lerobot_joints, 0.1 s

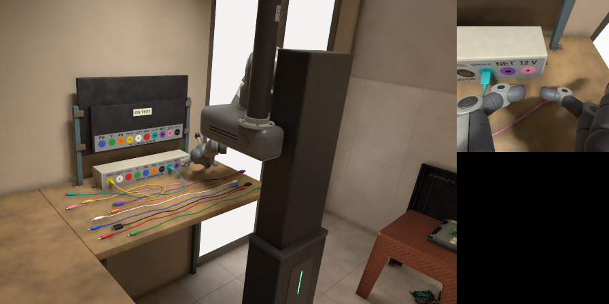R joints 49 82 24 110 1 -61 71, 629 -173 58, 79 -10 -61, -11 -99 2, 21, tips 0 -23 158, 30 125 157, 0 21 160, -30 125 156. Torso joints 981. Base. Camera -623 775 675, 69 -65 -33, -66 -74 8
{"j1.pos": 49.5, "j2.pos": 81.9, "j3.pos": 24.1, "j4.pos": 110.5, "j5.pos": 1.1, "j6.pos": -60.9, "j7.pos": 71.3, "grip.pos": 14, "thumb_x.pos": 0.0, "thumb_y.pos": -23.3, "thumb_z.pos": 157.9, "index_x.pos": 30.3, "index_y.pos": 124.9, "index_z.pos": 156.9, "middle_x.pos": 0.0, "middle_y.pos": 21.4, "middle_z.pos": 159.5, "ring_x.pos": -30.3, "ring_y.pos": 125.3, "ring_z.pos": 156.2, "t1.pos": 981.2, "forward.pos": 0.0, "left.pos": 0.0, "turn_left.pos": 0.0}

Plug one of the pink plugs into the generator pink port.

{"j1.pos": 47.4, "j2.pos": 82.6, "j3.pos": 26.4, "j4.pos": 111.8, "j5.pos": 15.7, "j6.pos": -67.3, "j7.pos": 69.3, "grip.pos": 15, "thumb_x.pos": 0.0, "thumb_y.pos": -23.9, "thumb_z.pos": 158.1, "index_x.pos": 30.3, "index_y.pos": 124.8, "index_z.pos": 157.0, "middle_x.pos": 0.0, "middle_y.pos": 22.2, "middle_z.pos": 159.8, "ring_x.pos": -30.3, "ring_y.pos": 124.8, "ring_z.pos": 156.8, "t1.pos": 981.5, "forward.pos": 0.2, "left.pos": 0.0, "turn_left.pos": 0.0}
